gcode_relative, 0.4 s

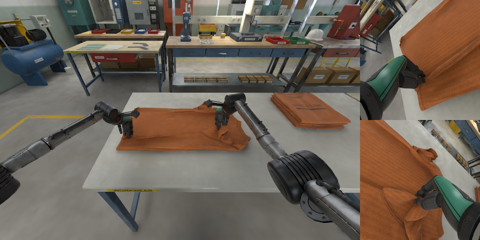R 678 -206 43, -16 1 -99, 99 -1 -16, 0, tips 16 37 125, 21 52 126, 5 51 126, -13 47 122, -27 49 110. L 620 258 36, -14 -1 -99, -99 0 14, 0, tips 15 -38 126, 22 -51 126, 3 -48 125, -12 -47 122, -28 -49 109. Base. Head 0 36. Camera 123 0 552, 76 0 -65, 0 -100 0

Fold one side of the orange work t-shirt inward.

T1 G91 G1 X15.8 Y-2.4 Z0.5 A0.2 B0.5 C0.1 S0.0
T2 G91 G1 X4.9 Y0.3 Z-0.9 A0.4 B0.0 C0.0 S0.0
